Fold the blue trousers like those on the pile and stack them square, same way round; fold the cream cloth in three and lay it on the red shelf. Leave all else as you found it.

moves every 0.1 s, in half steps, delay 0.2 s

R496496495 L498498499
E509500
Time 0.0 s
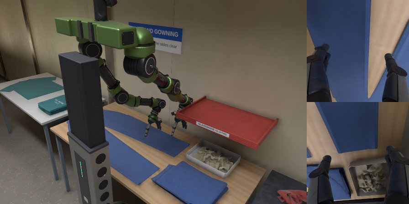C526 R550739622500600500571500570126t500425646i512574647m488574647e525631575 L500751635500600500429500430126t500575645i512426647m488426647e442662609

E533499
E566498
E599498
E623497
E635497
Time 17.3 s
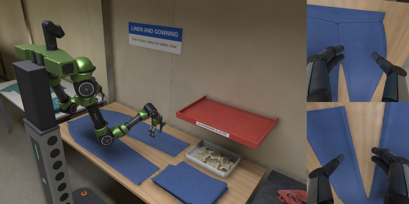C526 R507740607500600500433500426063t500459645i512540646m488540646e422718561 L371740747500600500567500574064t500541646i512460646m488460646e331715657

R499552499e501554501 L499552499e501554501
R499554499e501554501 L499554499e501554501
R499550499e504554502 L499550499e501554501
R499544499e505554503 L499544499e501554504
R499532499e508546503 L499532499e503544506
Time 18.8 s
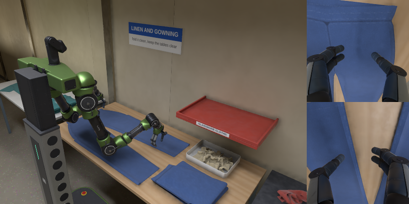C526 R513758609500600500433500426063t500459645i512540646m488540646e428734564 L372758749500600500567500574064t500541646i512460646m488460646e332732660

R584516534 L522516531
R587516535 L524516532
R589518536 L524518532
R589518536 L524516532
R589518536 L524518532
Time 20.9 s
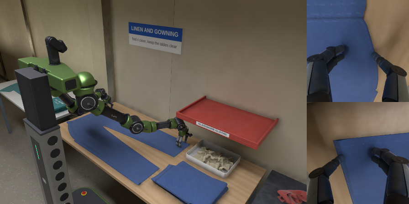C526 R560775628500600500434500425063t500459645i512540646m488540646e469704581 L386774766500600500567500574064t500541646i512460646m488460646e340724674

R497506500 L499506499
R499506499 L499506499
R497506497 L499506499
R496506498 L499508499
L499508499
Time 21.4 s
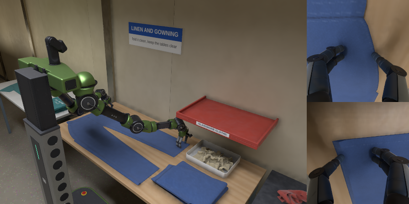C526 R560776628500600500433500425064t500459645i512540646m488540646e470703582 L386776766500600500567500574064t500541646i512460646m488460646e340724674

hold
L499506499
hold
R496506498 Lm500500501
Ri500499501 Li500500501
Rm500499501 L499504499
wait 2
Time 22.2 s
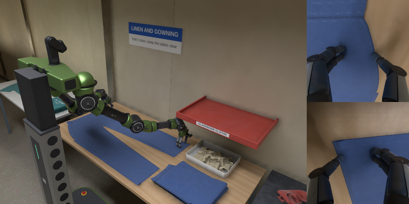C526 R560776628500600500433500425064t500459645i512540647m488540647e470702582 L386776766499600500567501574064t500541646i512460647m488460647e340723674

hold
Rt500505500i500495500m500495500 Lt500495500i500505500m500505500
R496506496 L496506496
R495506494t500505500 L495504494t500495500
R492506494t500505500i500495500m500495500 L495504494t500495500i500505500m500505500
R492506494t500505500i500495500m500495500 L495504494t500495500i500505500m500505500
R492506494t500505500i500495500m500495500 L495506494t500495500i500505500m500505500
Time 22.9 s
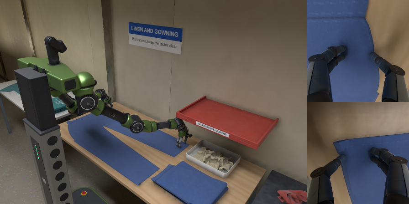C526 R559776628500600500433499425055t500464645i512537646m488537647e470703581 L385776766499600500567501574055t500536646i512463647m488463647e340724674

R493506493t500505500i500495500m500495500 L495506494t500495500i500505500m500505500
R492506494t500505500i500495500m500495500 L495504494t500494500i500505500m500505500
R492506494t500505500i500495500m500495500 L495504494t500494500i500505500m500505500
R492506494t500505500i500495500m500495500 L495506494t500494500i500505500m500505500
R493506493t500505500i500495500m500495500 L495506494t500494500i500505500m500505500
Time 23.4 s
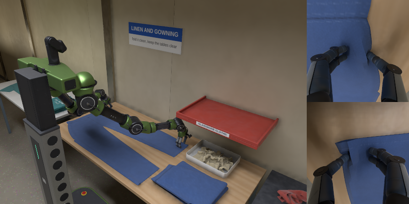C526 R559776627500600500434500425043t500471645i512532646m488532646e468705580 L385776765499600500567501574043t500528646i512468646m488468646e339724672

R493506493t500505500m500495500 L495504494t500494499i500505500
R492506494t500505500i500496500m500495500 L495504494t500494499i500505500m500505500
R492508494t500505500i500496500m500495500 L495506494t500494500i500505500
R492506494t500505500i500496500m500495500 L495506494i500505500m500504500
R493506493t500505500i500496500m500495500 L495504494t500495500i500505500m500504500
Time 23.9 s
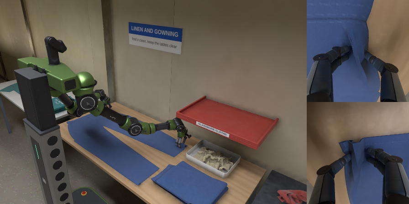C526 R558776626500600500434500425031t500478645i512527646m488526646e467707580 L384776764500600500567500574030t500520645i512473646m488473646e339725671

R493508493t500505500i500496500 L495504494t500495500m500504500
R493508493t500505500i500496500m500496500 L495506494t500494499i500505500m500504500
R492506494t500505500i500496500m500496500 L493506495t500495500m500504500
R492506494t500505500m500496500 L492506494t500495500i500504501m500504501
R493506493t500505500i500496500m500496500 L495504494t500495500i500504500m500504500
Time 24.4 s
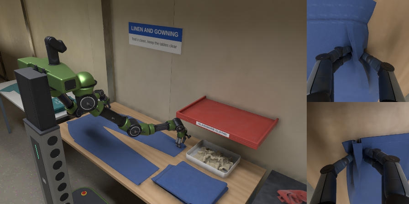C526 R557776625500600500434500425019t500485645i512521646m488521646e466709579 L383776763500600500567500574018t500513645i512478646m488478646e338726670

R492508491t500505500i500497501m500496501 L495504494t500494500i500504501m500504501
Rt500505500i500497501m500496501 L495506494t500494500i500505500m500505500
R495506494t500505500i500496500m500496500 Lt500494500
Rt500505500i500496500m500495500 Lt500494500i500505500m500505500
Rt500505500i500496500m500495500 Lt500494499i500505500m500505500
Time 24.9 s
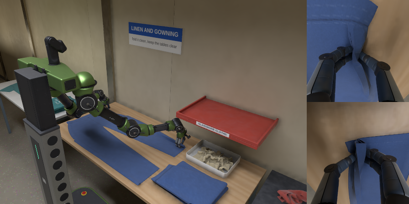C526 R556776624500600500434500425007t500492646i512516646m488516647e465710578 L382776762500600500567500574007t500507646i512483647m488483647e337727669

Rt500505500i500496500m500495500 L497506500t500498499i500505500m500505500
Rt500501500i500495500m500494500 Li500506500m500506500
Rt500500499i500495500 L497506500i500501499m500507499
Ri500494500m500498499 Li500501499m500507499
Ri500494499 Lm500505499
Rt500503499i500498499m500497499 Lt500488494i500510497m500510496
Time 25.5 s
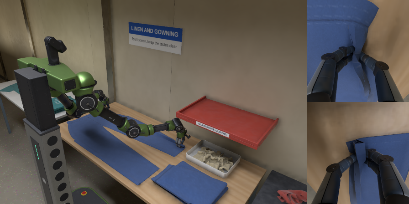C526 R556775623500600500434500425003t500492646i512512647m488513647e465710578 L382775762500600500567500574004t500506646i512484647m488486648e337727669

R497506500t500513494i500491496m500490496 Lt500478487i500518493m500518492
Rt500522487i500483492m500482492 Lt500472481i500524489m500524488
Rt500528482i500477489m500477489 L499504499t500473482
Ri500478490
R497504497t500524485 Lt500474483
hold
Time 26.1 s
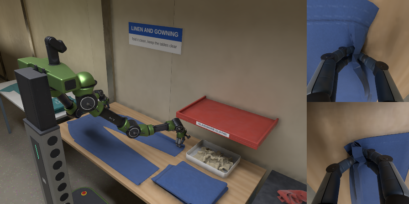C526 R556776624500600500434500425000t500496644i512510646m488510646e464710578 L382775762500600500567500574000t500503645i512485646m488488647e337727669

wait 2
R495496494497500497500 L496496498
R491486490496500496500 L493486495501498499500
R484472482495500491500 L489474491502498496500
R479458476494500487500 L484460485
R473446470492502485500 L480450480504500496500
R469440466491502484500 L477446477
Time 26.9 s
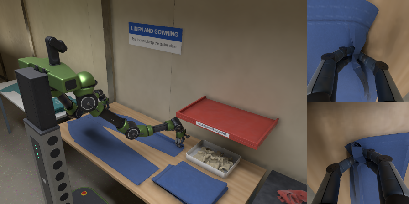C526 R555773622503600498434500425000t500496644i512510646m488510646e460715576 L381773761501600500566499575000t500503645i512486646m488488647e336728667

R468438464491502484500 L476448476503500497500
R467438466491500484500 L474450477503500497500
R467440466492500485500 L473452476503500497500
R467440463495500488500 L472452474504500496500
R467440460499502490500 L470452473504500496500i500523490
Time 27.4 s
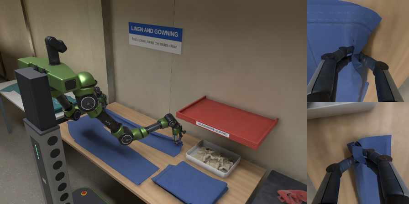C526 R549761615515599492433504426000t500496644i512510646m488510646e449723573 L377763757503600503566496575000t500503645i512486646m488488647e333730663

R465440458503502492500 L471454470506500495500
R464442457505500493500 L471456470506500495500
R464442457506500495500 L469458469506500495500
R464444457504500496500 L469460469506500495500
R464444457504500496500 L468460467504500496500
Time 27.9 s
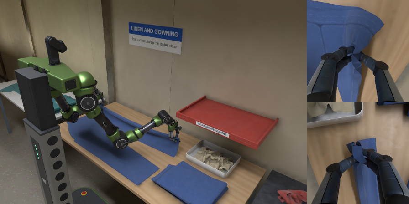C526 R541749608521597493434509426000t500496644i512510646m488510646e442728568 L371754751507600507566490574000t500503645i512486646m488488647e330733657

R464446457504500496500 L468462467504500496500
R464446454504500496500 L465462467504500496500
R466450458504500496500 L468466470504500496500
R468454461504500496500 L471470470504500496500
R473462467 L476476476
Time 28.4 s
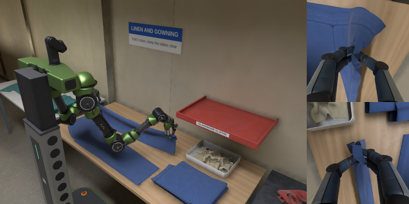C526 R534738599525597497434514426000t500496644i512510646m488510646e438731564 L365746744510599511566485574000t500503645i512486646m488488647e327735652

R480470475503500497500 L481480482503500497500
R488480484 L488488489
hold
hold
hold
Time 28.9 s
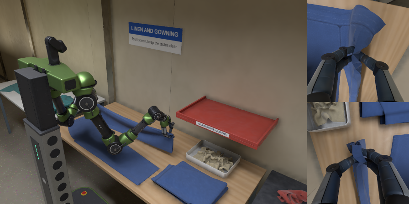C526 R529732594527596499434517427000t500496644i512510646m488510646e436732562 L362742740512598513566482573000t500503645i512486646m488488647e325736649

hold
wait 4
R495500491 L492494497501500499500
R487500482504500499500 L486492491503500497500
R476498470507500499500 L480488480504500496500
R468498459509500498500 L473488473507500496500
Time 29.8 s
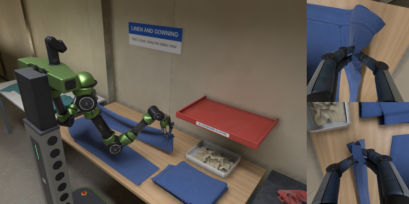C526 R529732593527596499434517427000t500496644i512510646m488510646e435732562 L361741739512598513566482573000t500503645i512486646m488488647e325736648

R462498451509500498500 L467490466507500496500
R456500445511498498500 L464492463509500495500
R452500443513498496500 L461496460507500493500
R451502442513498496500 L461498460509500492500
R452510443513498496500 L461504460509500492500
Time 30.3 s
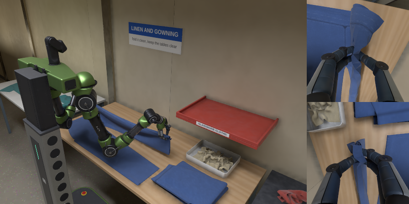C526 R521732585528596505435523428000t500496644i512510646m488510646e426736556 L356740733516597517565477572000t500503645i512486646m488488647e322738639

R452518444513500496500 L463508461509500492500
R455528446513500496500 L464514463509498492500
R456532448512500495500 L464518465509498492500
R457536449512498495500 L467522466509500492500
R459538448510498496500 L467524466509500492500
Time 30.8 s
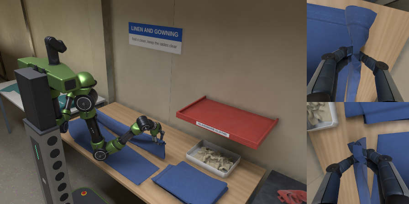C526 R511735574531594514436532430000t500496644i512510646m488510646e411738553 L348741725521595523563469571000t500503645i512486646m488488647e320739625

R458538447513498496500 L465526464509500492500
R458536447513498496500 L464528463509500492500
R456536448512498495500 L464530463512500492500
R458536449512498495500 L465534464512500492500
R458540449512498495500 L465538464510498491500
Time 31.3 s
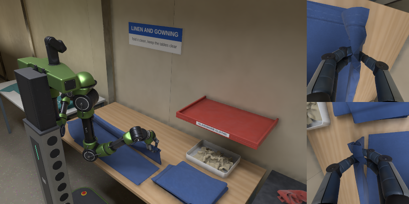C526 R503743564533592523438539432000t500496644i512510646m488510646e397739554 L342746718527592529561461569000t500503645i512486646m488488647e321737610

R460542450514498495500 L468542464509498492500
R462546454514498495500 L468544464509500492500
R463548455512498495500 L469544466509500492500
R466552458512498495500 L471546470509500492500
R467556460510498496500 L472546472507500493500
